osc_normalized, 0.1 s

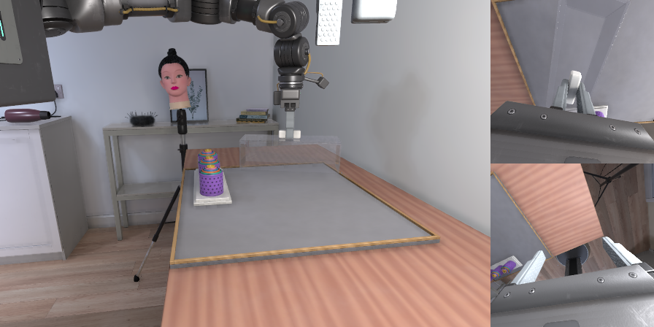R 574 -136 1134, 0 0 -100, 0 -100 0, 110. L 587 452 950, 1 0 -100, -11 -99 0, 17. Camera 517 -375 1094, -6 96 -27, 100 6 -1

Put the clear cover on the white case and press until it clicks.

[0.000, 0.000, 0.000, 0.000, 0.000, 0.000, -1.00, -0.079, -0.015, 0.044, -0.002, 0.002, -0.108, 0.82]
